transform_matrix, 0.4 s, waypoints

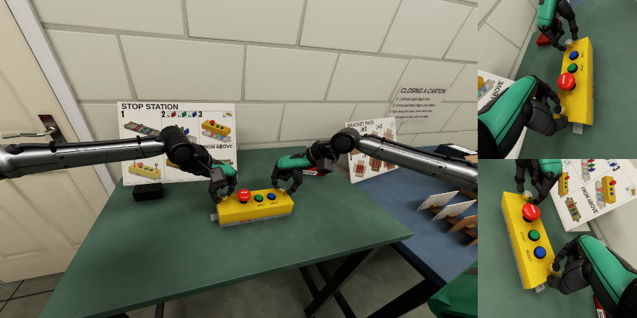R 451 -318 957, 0 -1 -100, 82 57 0, 16, tips 16 25 124, 15 69 126, 6 43 70, -10 39 61, -22 40 55. L 475 -129 957, 0 0 -100, -41 91 0, 15, tips 16 -25 124, 15 -68 125, 7 -43 68, -10 -40 60, -22 -40 54. Base. Camera 153 -34 1297, 78 -33 -53, -36 -93 5
right matrix: -0.569 0.822 0.001 0.451 0.822 0.569 -0.008 -0.318 -0.007 -0.004 -1.000 0.957; gripper: 0.016; thumb: 0.016 0.025 0.124; index: 0.015 0.069 0.126; middle: 0.006 0.043 0.070; ring: -0.010 0.039 0.061; little: -0.022 0.040 0.055
left matrix: -0.913 -0.409 0.001 0.475 -0.409 0.913 0.000 -0.129 -0.001 0.000 -1.000 0.957; gripper: 0.015; thumb: 0.016 -0.025 0.124; index: 0.015 -0.068 0.125; middle: 0.007 -0.043 0.068; ring: -0.010 -0.040 0.060; little: -0.022 -0.040 0.054
base: 0.000 0.000 0.000

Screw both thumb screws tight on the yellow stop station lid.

right matrix: -0.604 0.797 0.002 0.452 0.797 0.604 -0.003 -0.318 -0.004 0.000 -1.000 0.957; gripper: 0.015; thumb: 0.015 0.025 0.124; index: 0.015 0.068 0.126; middle: 0.006 0.043 0.074; ring: -0.010 0.040 0.065; little: -0.021 0.038 0.058
left matrix: -0.897 -0.442 -0.001 0.475 -0.442 0.897 -0.003 -0.129 0.002 -0.002 -1.000 0.957; middle: 0.007 -0.043 0.074; ring: -0.010 -0.040 0.065; little: -0.021 -0.039 0.059
